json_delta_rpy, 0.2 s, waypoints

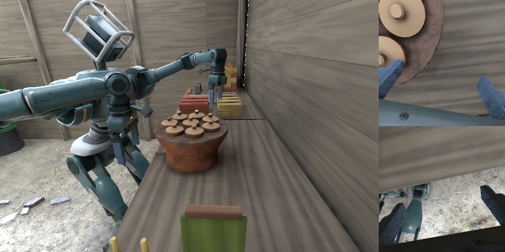R 379 -272 225, 0 1 -100, 33 -94 0, 110. L 489 258 261, -5 0 -100, 5 100 0, 110. Base. Camera 800 -687 527, -41 83 -38, 90 43 -5

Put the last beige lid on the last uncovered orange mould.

{"right": {"position": {"x": 0.2, "y": 0.3, "z": 0.0}, "rotation": {"roll": -0.3, "pitch": -0.7, "yaw": 0.6}}, "left": {"position": {"x": 2.0, "y": 91.2, "z": 0.0}, "rotation": {"roll": 0.1, "pitch": -3.2, "yaw": 2.5}}, "base": {"forward": -0.3, "left": 0.7, "turn_left": 0.0}}
